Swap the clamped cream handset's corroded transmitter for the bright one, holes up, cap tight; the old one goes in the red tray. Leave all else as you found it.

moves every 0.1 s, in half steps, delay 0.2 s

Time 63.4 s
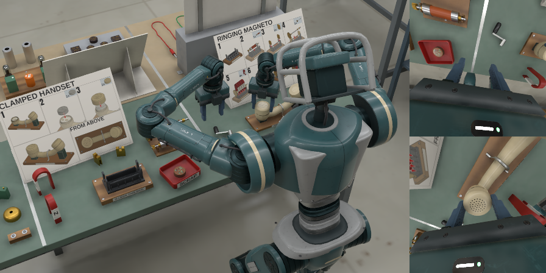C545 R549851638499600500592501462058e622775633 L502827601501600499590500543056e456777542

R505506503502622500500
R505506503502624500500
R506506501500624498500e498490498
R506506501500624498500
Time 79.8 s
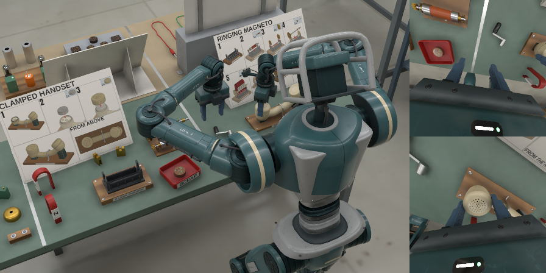C545 R549852638500600500535500594058e623778634 L502827601501600499590500543056e456777542

R500500502500590500500
R500500502502614500500
R501500504502618500500e496488499
R503500504502616500500
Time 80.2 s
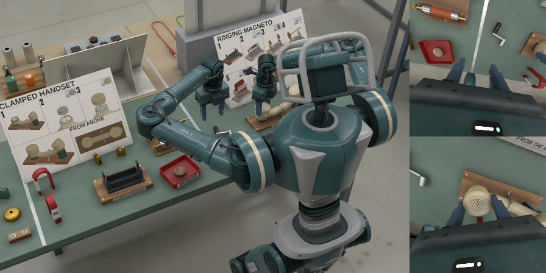C545 R549852638500600500562500579058e623778634 L502827601501600499590500543056e456777542

R503500504502618500500
R503500504502620500500
R503500504502618500500e498488498
R505500503502618498500
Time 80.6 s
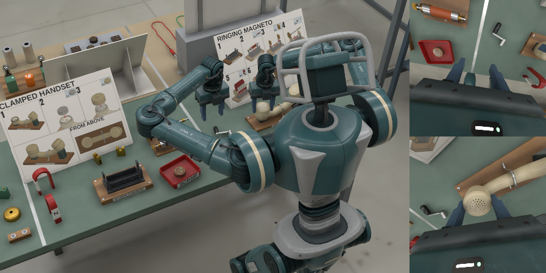C545 R549852638499600500600501508058e622777633 L502827601501600499590500543056e456777542

R505500503502618498500
R505500503502618498500
R507500503502620498500
R507500503502620498500e498488498
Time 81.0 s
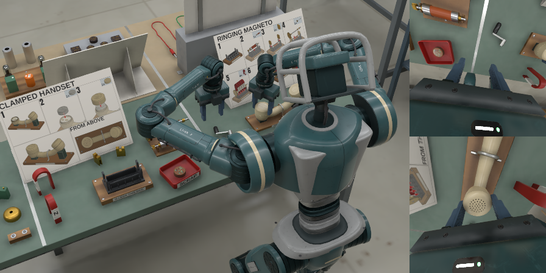C545 R549853638499600500574501432058e621775633 L502827601501600499590500543056e456777542

R507500503502618498500
R507500503500620498500
R506500501500618498500e493484497
R506500501500618498500
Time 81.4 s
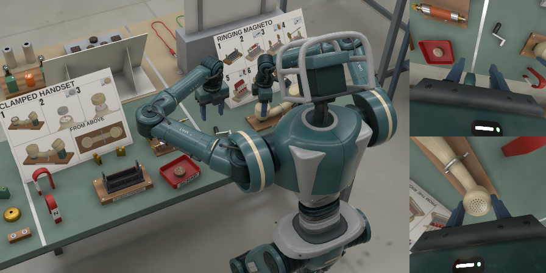C545 R549853638499600500499500400058e621773633 L502827601501600499590500543056e456777542

R506500501500620498500
R506500499500620498500
R506500499500618498500
R506500499500616498500
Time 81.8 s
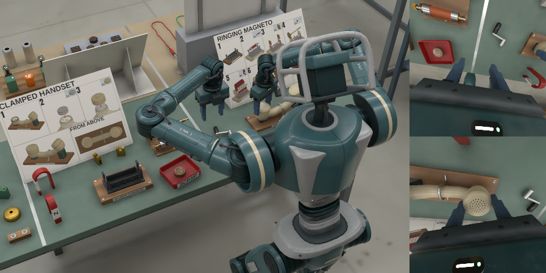C545 R549853639499600500425499433058e620771633 L502827601501600499590500543056e456777542

R504500499500620498500e493482495
R504500499500620500500
R504500497500614500500
R502498500500598500500
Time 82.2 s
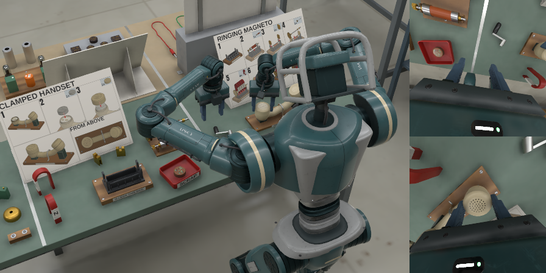C545 R549853639499600500401499510058e619769632 L502827601501600499590500543056e456777542

R502498500500580500500
R502498500500556500500
R502498500500536500500
R500498500500526500500
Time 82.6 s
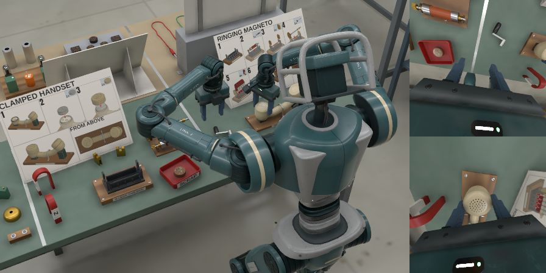C545 R549853638500600500430500572058e618766631 L502827601501600499590500543056e456777542

R500498500500526500500
R500498498500520500500
R498498498500512500500
hold
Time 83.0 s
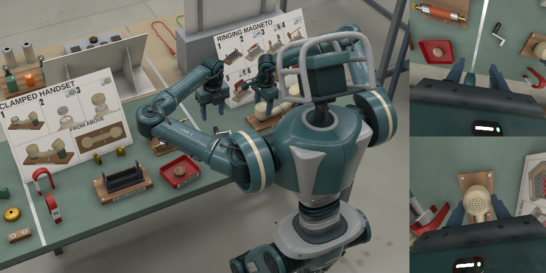C545 R550853639500600500446500584058e618766631 L502827601501600499590500543056e456777542

hold
R498498498500510500518
hold
R500500500500506500500
hold
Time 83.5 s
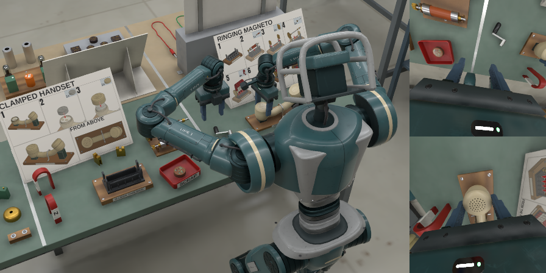C545 R549853638500600500448500585063e618765631 L502827601501600499590500543056e456777542

R500494500
R500480500500498500500
R500452500500494500500e507470493
R500422500500492500500
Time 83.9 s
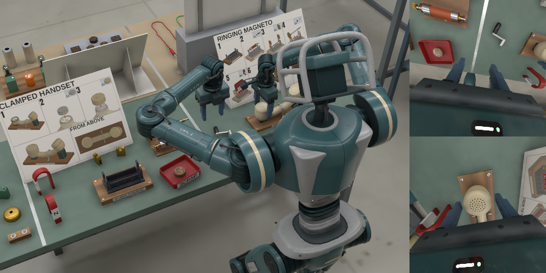C545 R549852638500600500450500587076e618765631 L502827601501600499590500543056e456777542

R513402494500488500500
R538398486498484500500
R565418478498484500500
R582448471500486500500
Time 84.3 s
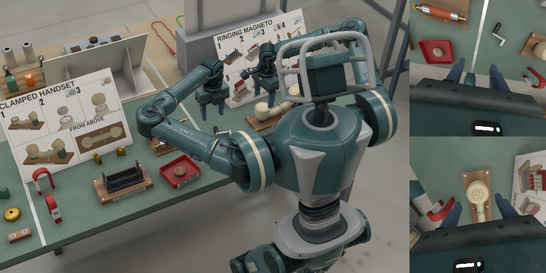C545 R550838638500600500445499584076e621757629 L502827601501600499590500543056e456777542

R579478472500490500500
R557492479500494498500
R533498489500496498500
R514500496
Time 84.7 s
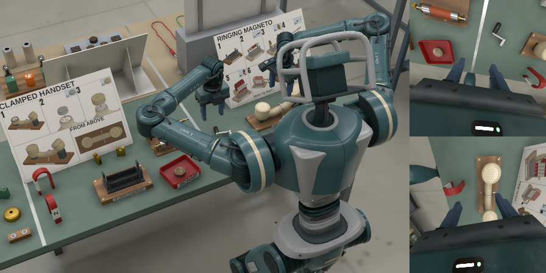C545 R565826633499600501437499578076e638752626 L502827601501600499590500543056e456777542

hold
hold
hold
hold
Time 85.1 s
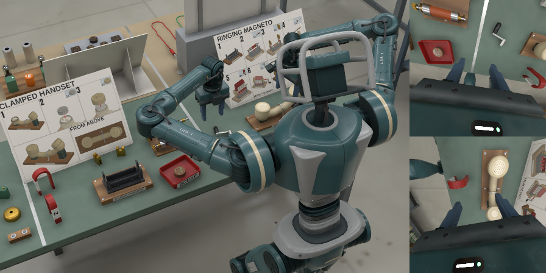C545 R569825632500600501436499577076e643752625 L502827601501600499590500543056e456777542

hold
hold
hold
hold
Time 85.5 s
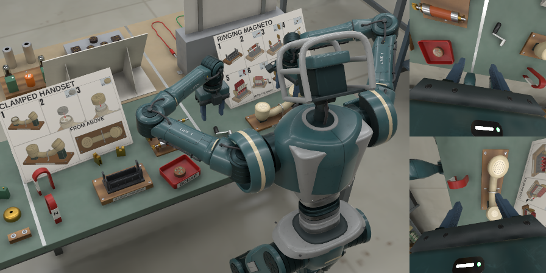C545 R569826632500600500436499577076e643752625 L502827601501600499590500543056e456777542

hold
hold
hold
hold
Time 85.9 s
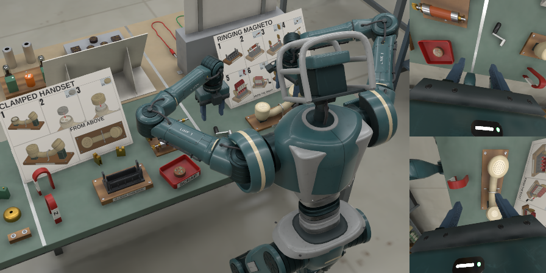C545 R569826632500600500436500577076e643752625 L502827601501600499590500543056e456777542

done
